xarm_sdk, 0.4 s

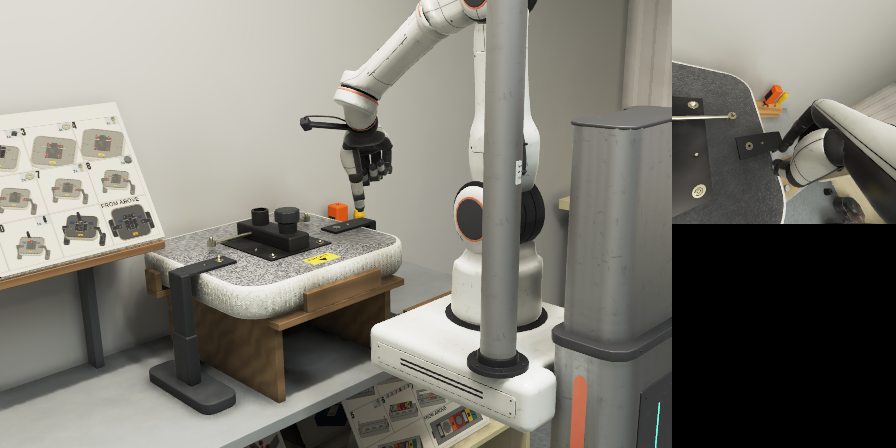R 543 -144 323, -1 -7 -100, 71 -71 4, 5, tips 22 48 176, 22 86 178, 9 62 105, -14 57 94, -30 55 84. Base. Camera -692 1026 748, 72 -64 -27, -67 -74 -3
arm.set_servo_cartesian([542.6, -144.3, 322.5, 177.6, 3.1, 44.8])
arm.set_gripper_position(30)
arm.move_thumb(21.7, 47.7, 176.3)
arm.move_index(22.3, 85.7, 177.7)
arm.move_middle(9.3, 62.0, 105.0)
arm.move_ring(-14.1, 57.3, 93.6)
arm.move_little(-30.5, 54.8, 84.4)
base.move(0.0, 0.0, 0.0)

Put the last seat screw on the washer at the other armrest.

arm.set_servo_cartesian([536.7, -197.7, 294.4, 177.2, 2.6, 27.2])
arm.move_index(22.2, 85.6, 177.6)
arm.move_middle(9.2, 62.1, 105.0)
arm.move_ring(-14.2, 57.2, 93.6)
arm.move_little(-30.2, 54.6, 83.9)
base.move(0.1, -0.1, 0.0)
